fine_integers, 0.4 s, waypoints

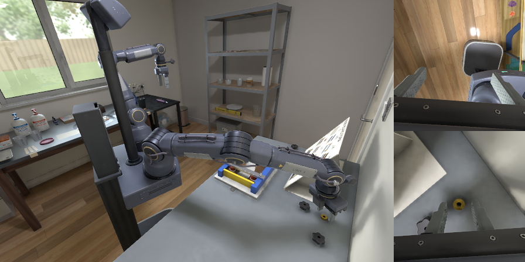R 526 -681 35, 25 -7 -97, -29 -96 -1, 40. L 311 318 415, 0 0 -100, 0 -100 0, 110. Base. Camera -112 -847 653, 44 78 -44, 85 -52 -6
52603,-68076,3536,30506,-4517,4022,4018,31058,31811,41453,-31416,0,33,11000,0,0,0

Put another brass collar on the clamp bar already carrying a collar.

52723,-67937,3601,30507,-4520,4024,4018,31078,31799,41453,-31425,1,17,11000,7,-1,3
